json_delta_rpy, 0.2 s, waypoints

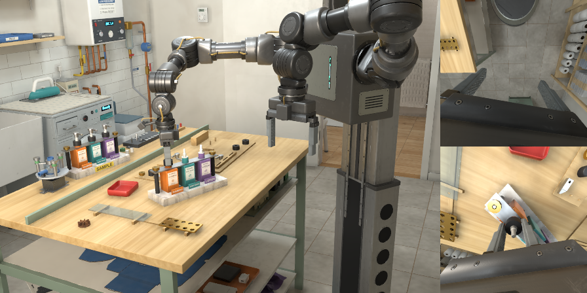R 544 -307 140, 0 0 -100, -29 -96 0, 33. L 420 291 335, 0 0 -100, -39 92 0, 110. Base. Camera 1083 1260 709, -41 -86 -30, -90 44 -3

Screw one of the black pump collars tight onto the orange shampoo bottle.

{"right": {"position": {"x": 0.2, "y": 0.1, "z": -0.1}, "rotation": {"roll": 0.0, "pitch": 0.0, "yaw": -32.0}, "grip": 0.21}, "left": {"position": {"x": -0.1, "y": 0.0, "z": -0.2}}}
